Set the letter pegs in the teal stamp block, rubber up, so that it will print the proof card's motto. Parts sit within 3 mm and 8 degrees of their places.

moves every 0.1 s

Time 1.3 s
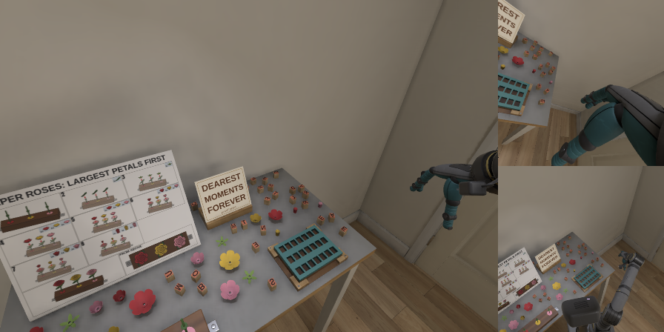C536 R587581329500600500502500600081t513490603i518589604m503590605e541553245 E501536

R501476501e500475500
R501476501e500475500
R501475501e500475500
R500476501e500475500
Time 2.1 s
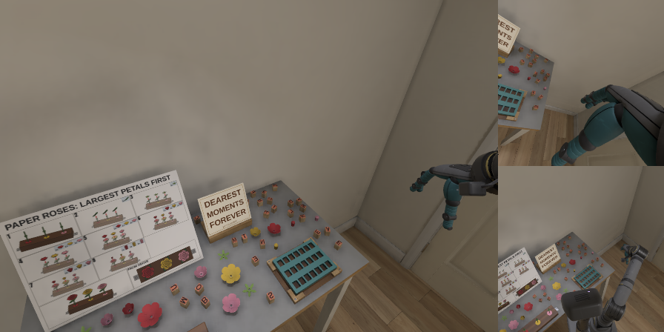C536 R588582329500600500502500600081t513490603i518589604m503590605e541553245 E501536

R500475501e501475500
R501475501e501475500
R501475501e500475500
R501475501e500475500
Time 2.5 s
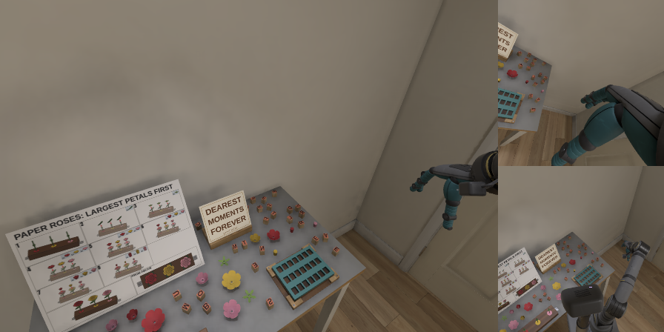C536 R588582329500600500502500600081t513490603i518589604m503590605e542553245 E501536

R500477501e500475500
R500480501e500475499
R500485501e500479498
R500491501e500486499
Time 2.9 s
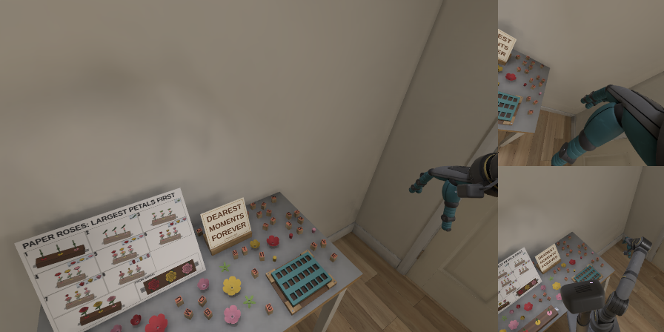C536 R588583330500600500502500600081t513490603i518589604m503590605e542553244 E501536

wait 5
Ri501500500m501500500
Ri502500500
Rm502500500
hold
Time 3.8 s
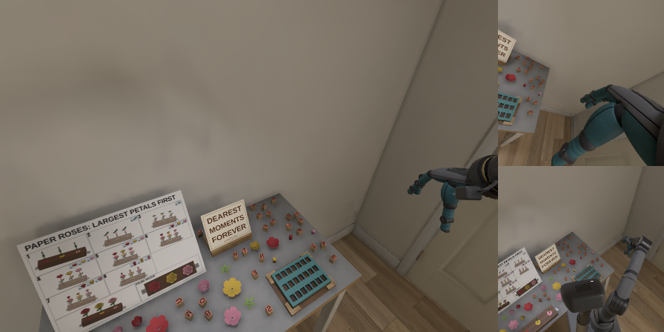C536 R587584330500600500502500600081t513490603i520589604m505590605e541553244 E501536

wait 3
E500502
E500519
E500546
E500572
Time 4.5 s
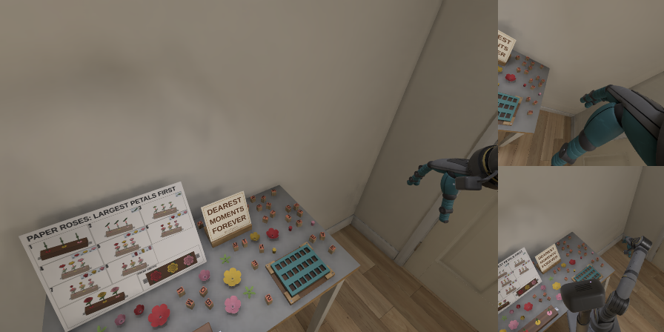C540 R587582330500600500502500600081t513490603i520589604m506590605e541552245 E501539

E500581
E500567
hold
hold
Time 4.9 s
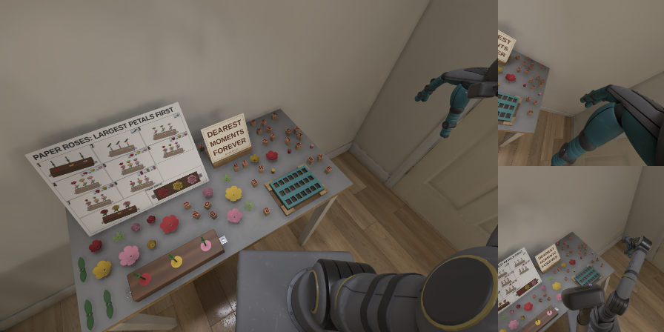C556 R587576334500600500502500600081t513490603i520589604m506590605e542546248 E501556

hold
hold
hold
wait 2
R494508504500499500500t500505501i500492501m500494500
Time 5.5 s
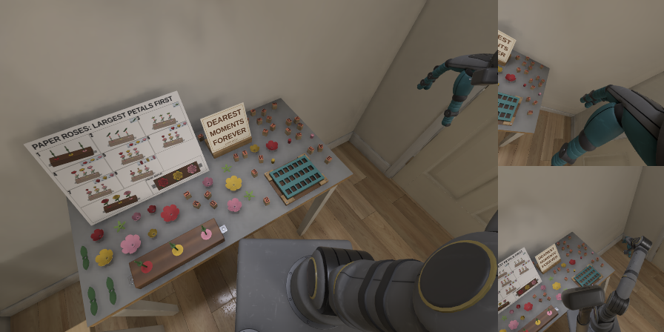C558 R587576334500600500502500600081t513490603i520588604m506589605e541545249 E501557

R485518509t500511501i500486501m500489500
R474531514499498500500t500512501i500487501m500488500
R467539518499497500500t500512500i500489500m500488500
R461547522t500511500i500489500m500488500
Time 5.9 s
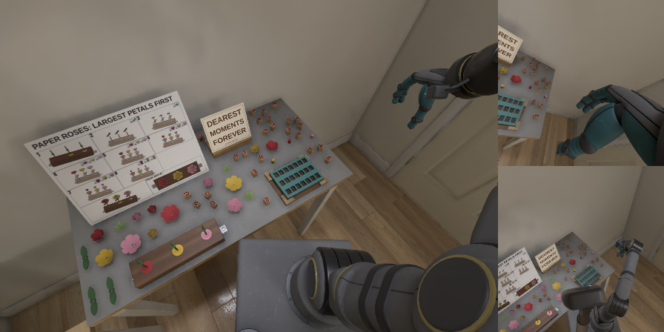C558 R578587339500600500499500600057t513504605i520572606m505575605e541546247 E501557

R457551524500497500500t500512500i500490500m500488500
R454554524t500512500m500489500
R454554523t500510499i500496499m500496499
R454554523501499500500t500499500i500497500m500498500
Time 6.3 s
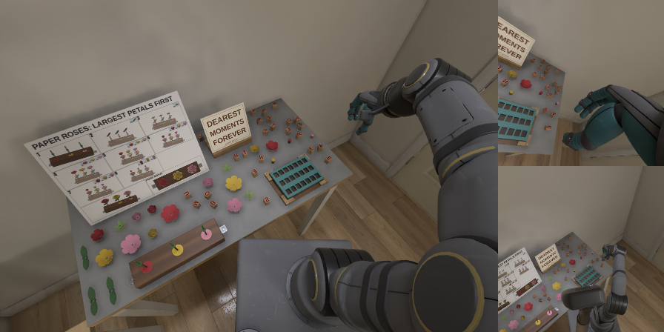C558 R562606347501600499497501600034t513517604i520563605m505564605e540545248 E501557

R454554524t500501500m500498500
R454554524500498500500t501510498i500495499m500494499
R454554524500498500500t500501500i500499500m500498500
R455555523500498501500t500506499i500496499m500497499
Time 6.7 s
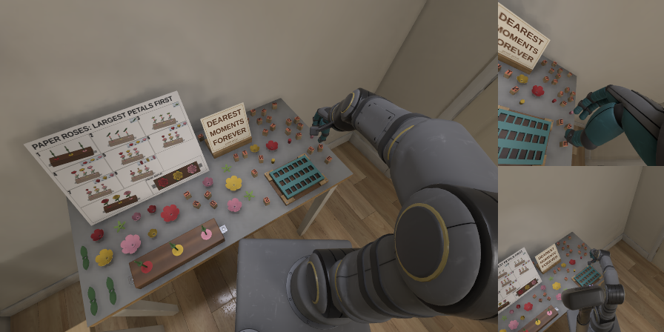C558 R545626356501600499495501600027t513520604i520560605m505560605e540544259 E501557

R455555523501498501500t499496501i500501501m500501501
R455556523501497501500i500501500
R456556523501497500500
R456556522
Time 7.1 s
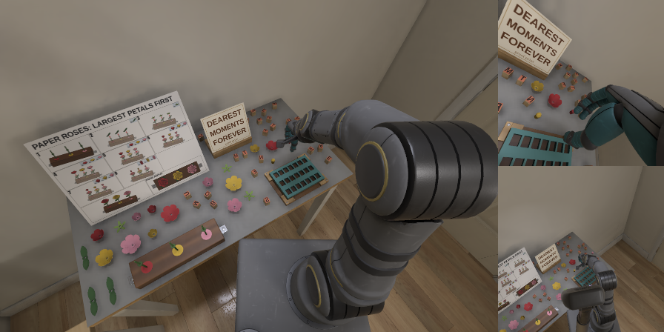C558 R530646364500600499492501600031t512518605i520560605m505561605e537546277 E501557

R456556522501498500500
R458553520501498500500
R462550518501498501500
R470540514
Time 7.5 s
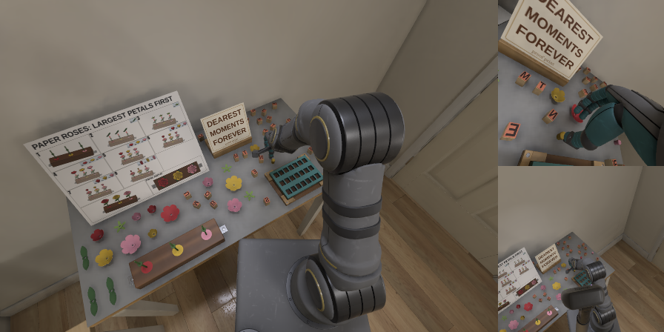C558 R515665370500600500489501599031t512517605i520561605m505561606e530554296 E501557

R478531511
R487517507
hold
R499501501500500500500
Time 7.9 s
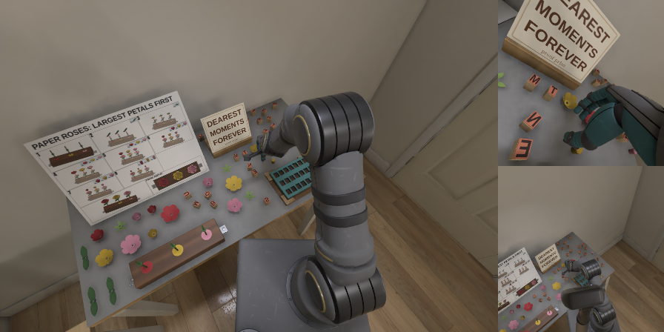C558 R510671372500600500489500599031t512517605i520561605m505561606e527560303 E501557

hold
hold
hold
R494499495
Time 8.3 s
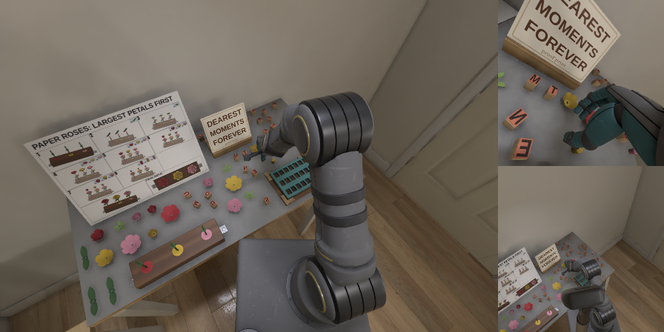C558 R510671372500600500489500599031t512517605i520561605m505561606e526560303 E501557

R486500488
R475500480500501500500
R469500475500502500500
R470499476500503500500
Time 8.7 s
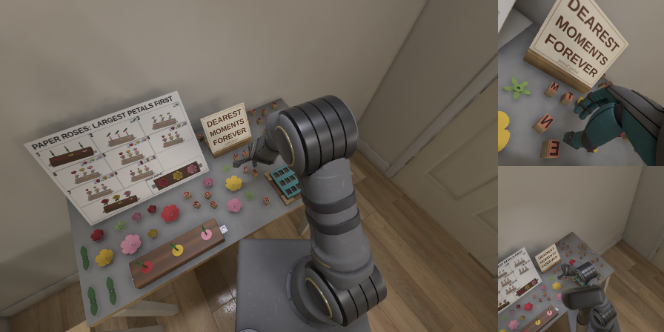C558 R501671365500600500491500600031t512517605i520561605m505561606e520559299 E501557

R476499481500503500500
R487499489
R495500495500501500500
hold
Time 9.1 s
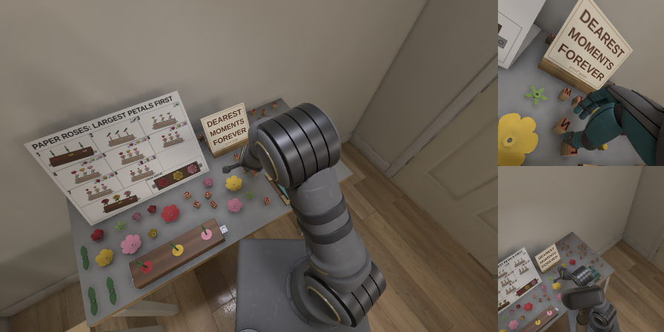C558 R497671361500600500493500600031t512517605i520561605m505561606e514559294 E501557

hold
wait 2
R499510501
R497520502500501500500t500504500i500498500m500497500
R497522502t500506500i500496500m500494500
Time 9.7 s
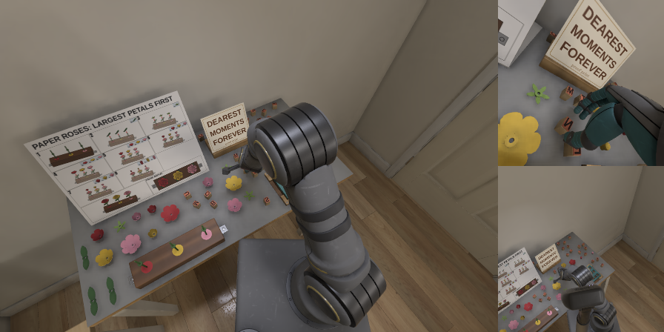C558 R496674362500600500493500600030t512518605i520560605m505560606e513561297 E501557

R498515502
Rt500505500i500496500m500494500
R501502500t500505500i500496500m500494500
Ri500496500m500494500
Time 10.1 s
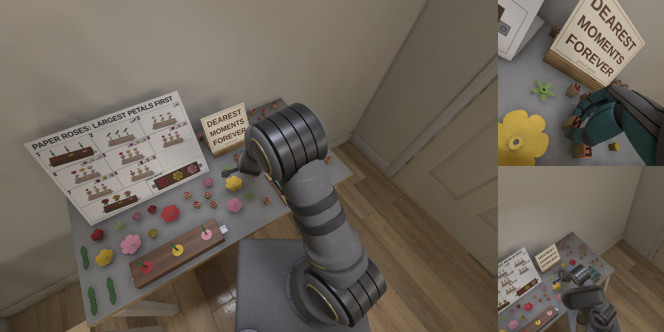C558 R495678362500600500494500600018t513524605i520555605m505554606e512563299 E501557

R501498500t500499499i500496500m500500499
R501491500t500503499i501500500m500497499
R502482500t501509498i500499499m500495498
R511474496501498501500t501514497i499497499m500493498
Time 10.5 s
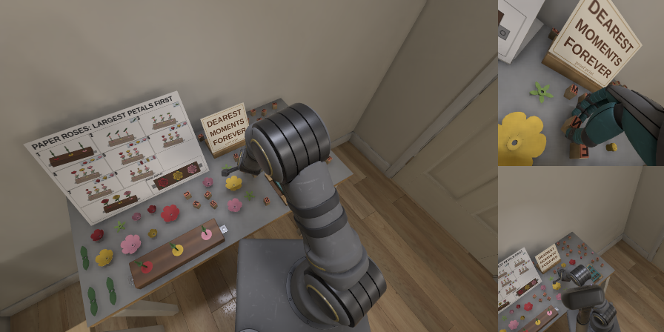C558 R496676362500600500494500600017t513524605i520554605m506553606e512561297 E501557

R524470491502495503500t501516495i499494498m499492496
R538473488504491505500m499491496
R547478487506487506500e561480491
R551486487506484507500t501514496e560487492
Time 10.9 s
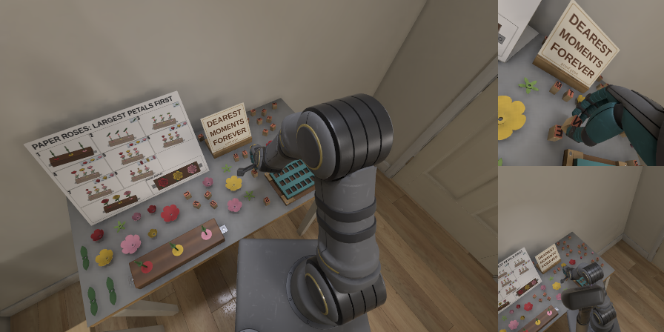C558 R506666358496600505485495599015t513525604i520554605m505553606e529553293 E501557

R551493487504483507500
R552497488502482507500
R554499490501482507500
R554501490501483507500
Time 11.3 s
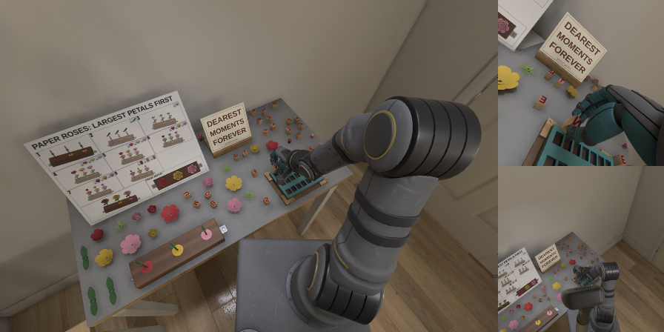C558 R524664354487599507464488593015t513525604i520554605m505552606e548552291 E501557

R546504491501486506500
R534506493500490504500
R519505496500494502500
hold
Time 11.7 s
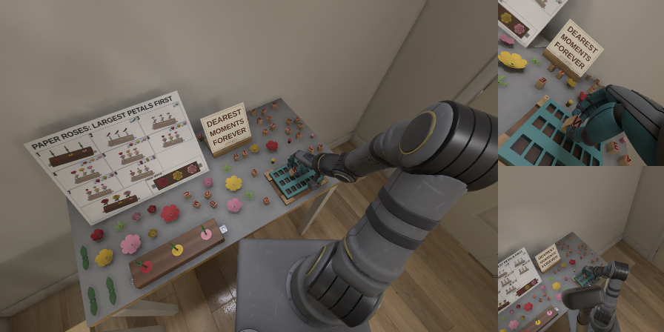C558 R537665351480598506453485587015t513525604i520554605m505552606e559555291 E501557

hold
R500500500
hold
R500501500500499500500
R500507500502496500500
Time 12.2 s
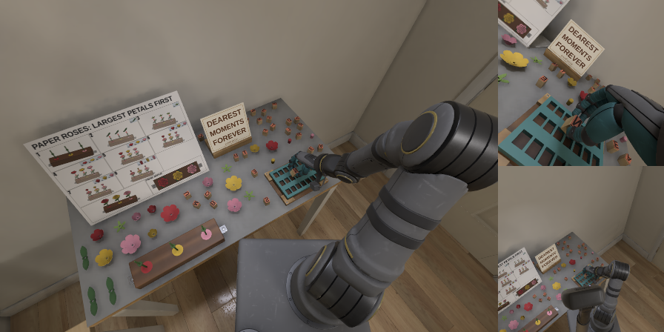C558 R538666351480598506452485586015t513525604i520554605m505552606e559555291 E501557

R500512500503494500500
R500514500503495500500
R500512500501497500500
R499509500
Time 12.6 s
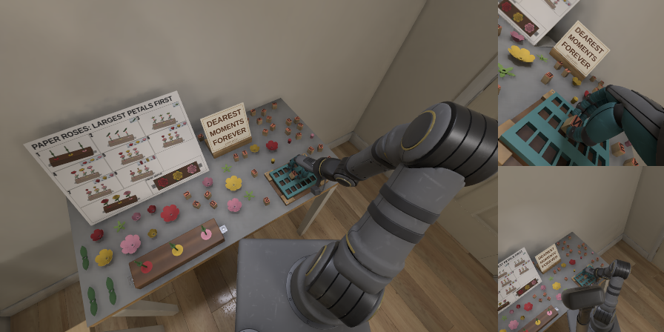C558 R538670351480598507447483583015t513525604i520554605m505552606e562558294 E501557

R500506500
R502502500
R503501499500500499500
R502500500499500495500
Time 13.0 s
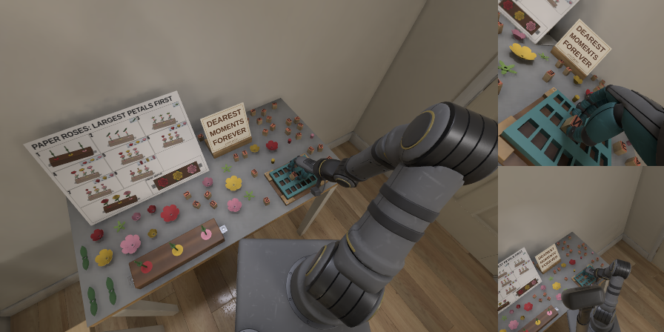C558 R538672351480598507446483583015t513525604i520554605m505552606e563559295 E501557

R499501500498500491500
R497502501497500488500
R496503501496500487500
R496505501497500488500
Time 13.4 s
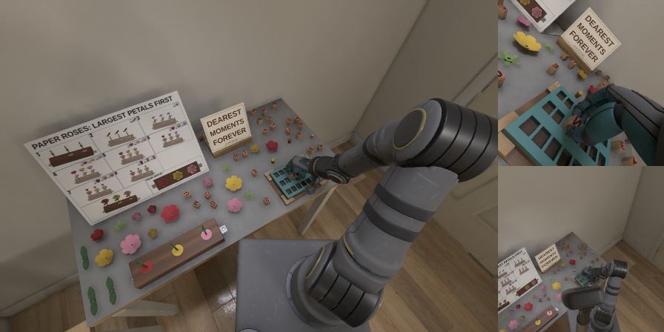C558 R538673351494600504445494583015t513525604i520554605m505553606e559557295 E501557

R496506501497500491500
R498505501
hold
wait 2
R500499500t500510497i499496499m500494498
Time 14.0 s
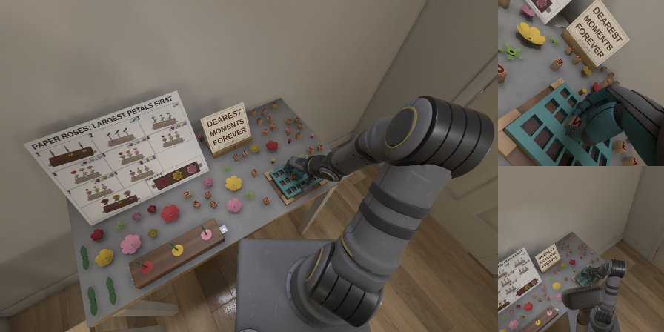C558 R537674351500600502445499583015t513525604i520554605m505552606e557557296 E501557

Rt500503500i500499500m500498500
Rt500499500i500501500m500501500
R500499500t500499500i500501500m500501500
R500498500t500499500i500502500m500502500
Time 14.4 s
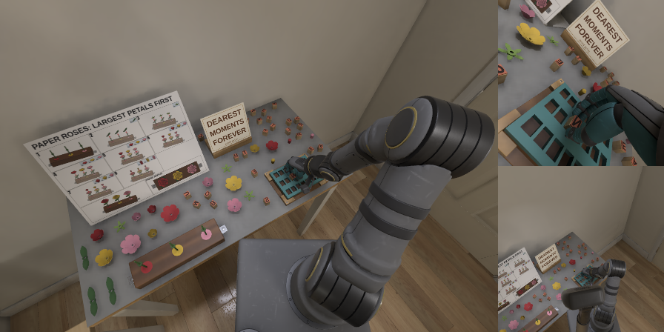C558 R537674351500600502445499583019t513523605i520555605m506554606e557557296 E501557

R500496500t500498500i500503500m500502500
R501491500t500495499i500505500m500506499
R498485501t500499499i500502500m500502499
R486482503t500496500i500504500m500505499
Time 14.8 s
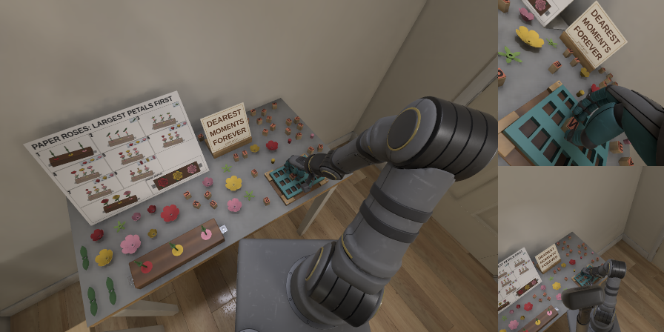C558 R537671351500600502445499583026t513520604i520559605m506558605e556555294 E501557

R470485505500501500500i500502500
R453492510499500500500
R443500513
R441507513499499500500
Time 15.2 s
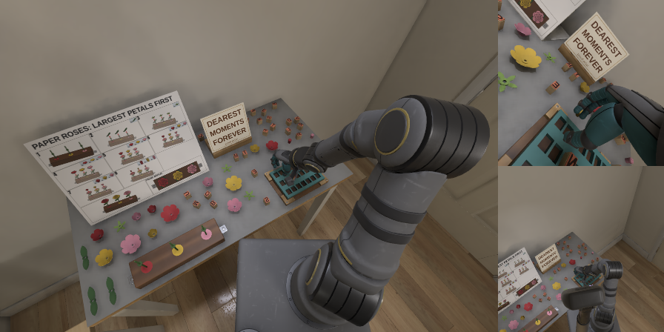C558 R523668354500600501445499583031t513518605i520561605m506561605e549554294 E501557

R444511511499499500500
R456513508
R469513505
R484509503
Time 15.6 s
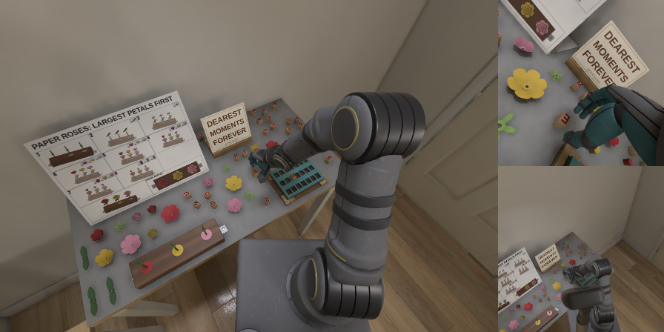C558 R506672357500600500444501583031t513518605i520561605m506561605e538557301 E501557

hold
hold
hold
hold
hold
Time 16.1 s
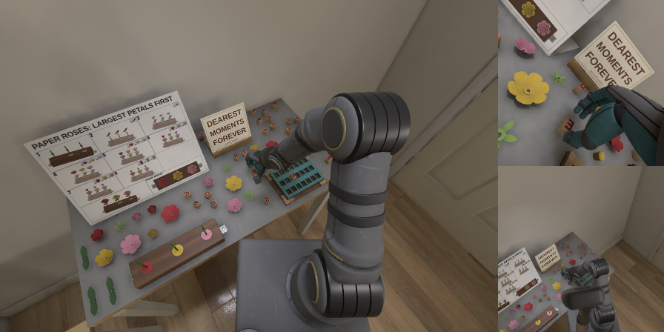C558 R504673358500600500444500583031t513518605i520561605m506561605e536558302 E501557

R500507501
R500513501t500504500i500498500m500498500
R500515501t500506500i500496500m500495500
R500511501t500506500i500496500
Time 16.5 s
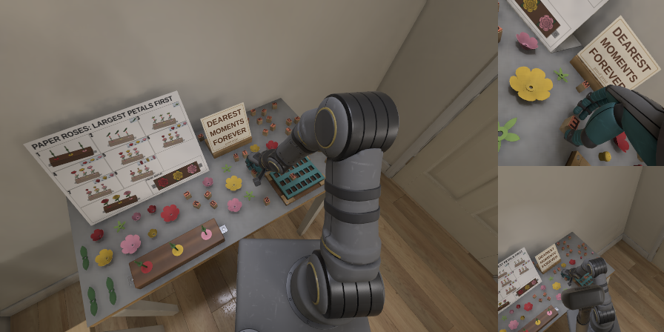C558 R504677358500600500444500583024t513522605i520558605m506558605e535560304 E501557

Rt500506500i500495500m500495500
Rt500505500i500496500m500495500
R501500500t500505500i500496500m500495500
R501499500t500502499i500499500m500499500
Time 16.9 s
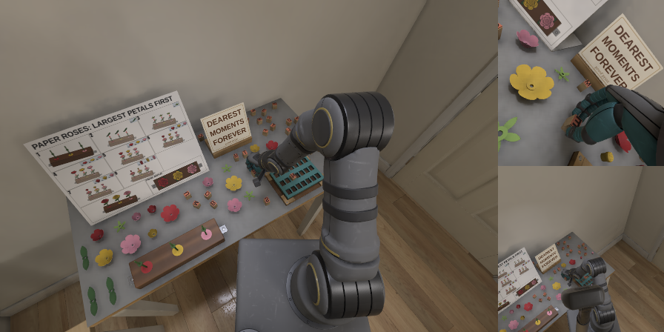C558 R504678358500600500444500583017t513525605i520555605m506554606e534561305 E501557

R501491500t500508497i499497499m499498498
R502482499t501513496i499495499m499496498
R510474498500500501500t501514495i499494498m499494497
R521472496500500502500t501513496i499493498
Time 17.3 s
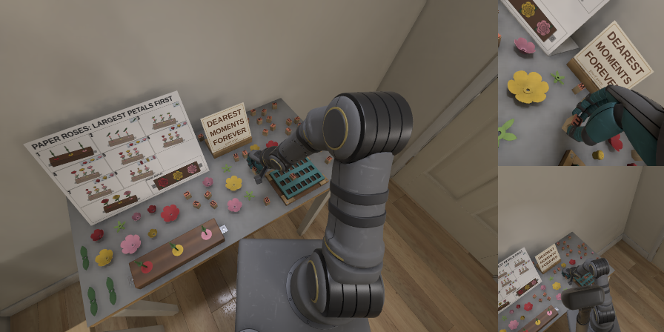C558 R506672357500600500444500583015t513527604i520555605m505555605e537558302 E501557

R537474495501501505500m500493498
R548478494502502507500e545490476
R556486494502503509500
R558493494502503509500
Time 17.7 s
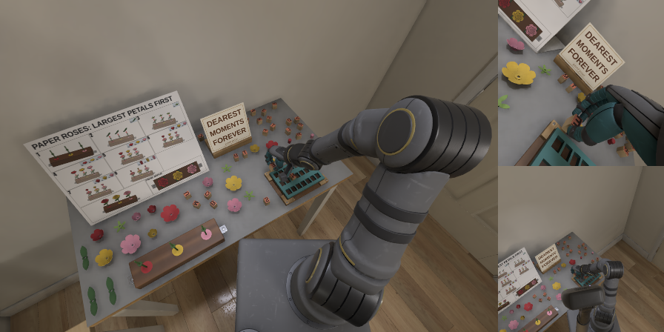C558 R522664356492600503447493584015t513527604i520555605m505555605e552554294 E501557

R557498495502504510500
R553501495502504510500
R543503496501503508500
R532505498500502505500
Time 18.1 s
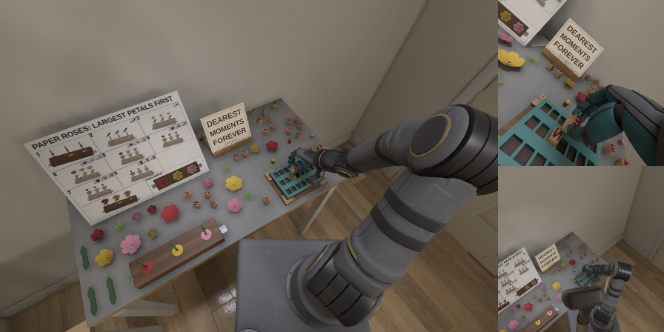C558 R539665354481598506451485586015t513527604i520555605m505555605e562556290 E501557

R518504500
R508503500
hold
hold
hold
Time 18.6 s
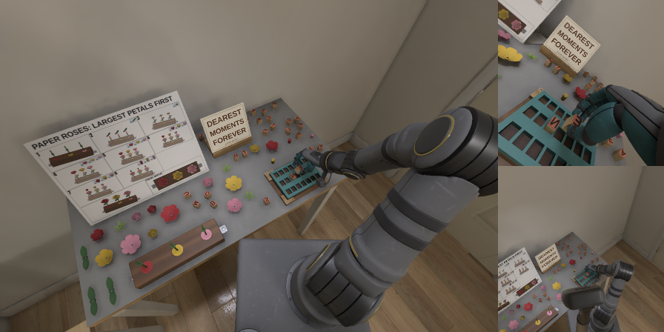C558 R542666354480598505452485587015t513527604i520555605m505555605e564557291 E501557

R501506500502499501500
R502511498504499503500
R502514498
R501513499
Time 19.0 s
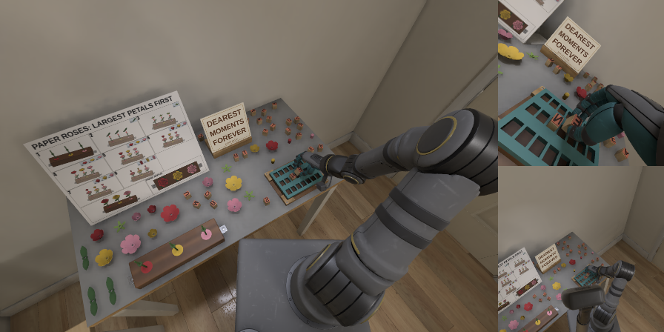C558 R543669353477597508452481586015t513527604i520555605m505555605e567560292 E501557

R499509500
R500506500
R502503500500499500500
R503501500500499499500
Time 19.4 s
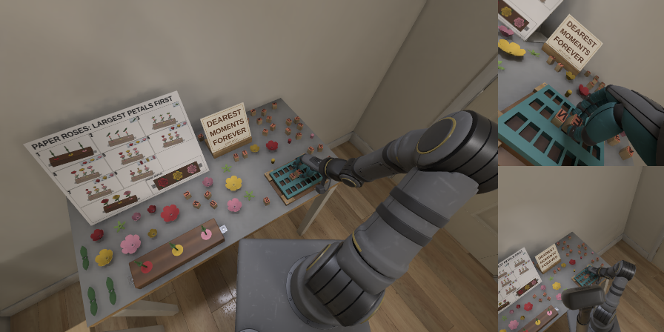C558 R543672353477597509452481585015t513527604i520555605m505555605e569562294 E501557

R502500500499500496500
R499500500498500492500
R497502501497500488500
R496503501496500487500
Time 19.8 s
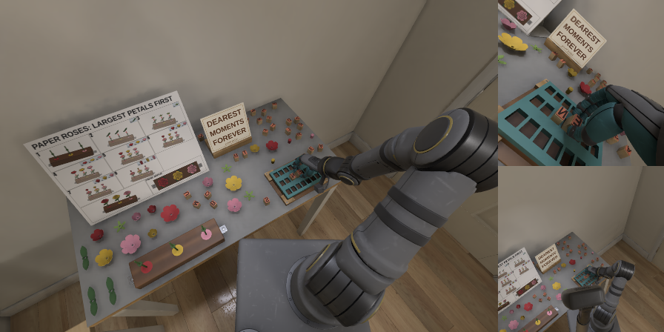C558 R543672353485599507450486585015t513527604i520555605m505555605e567560294 E501557

R496505502496500488500
R496506501497500491500
hold
hold
